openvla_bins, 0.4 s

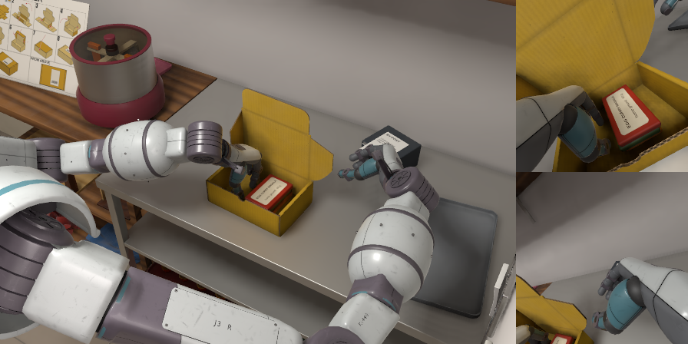R 226 -13 1424, -65 11 75, 59 -55 59, 38, tips 22 29 153, 30 87 155, 6 87 154. L -31 43 1556, 3 75 66, -58 55 -60, 17, tips 21 -33 152, 23 -84 154, 9 -56 78. Base. Camera 1085, -2 -75 -66

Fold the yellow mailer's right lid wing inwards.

106 122 155 128 128 128 81 128 128 128 128 128 128 128 128 128 128 128 128 128 128 128 4 128 128 128 128 128 128 128 128 128 128 128 128
